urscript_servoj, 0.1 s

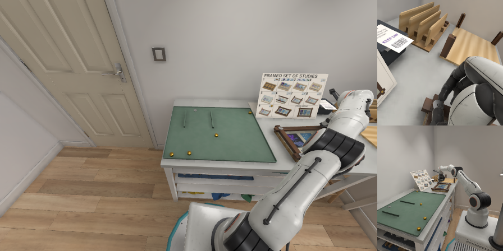R joints 43 54 42 -35 57 39, 690 -613 48, 24 3 -97, 11 -99 0, 6, tips 25 46 155, 25 84 157, 9 62 96, -14 58 86, -30 57 77. Torso joints 340. Base. Camera 22 166 609, 70 10 -71, 15 -99 0
servoj([0.7423, 0.9507, 0.7282, -0.6065, 0.9951, 0.6817])
rq_move(244)
set_thumb([0.025, 0.046, 0.155])
set_index([0.025, 0.084, 0.157])
set_middle([0.009, 0.062, 0.096])
set_ring([-0.014, 0.058, 0.086])
set_little([-0.030, 0.057, 0.077])
set_torso([0.340])
set_base([0.000, 0.000, 0.0000])

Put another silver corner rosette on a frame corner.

servoj([0.7426, 0.9506, 0.7416, -0.6058, 0.9803, 0.6920])
rq_move(251)
set_thumb([0.025, 0.049, 0.153])
set_index([0.026, 0.081, 0.156])
set_middle([0.009, 0.062, 0.097])
set_base([0.000, 0.000, -0.0004])
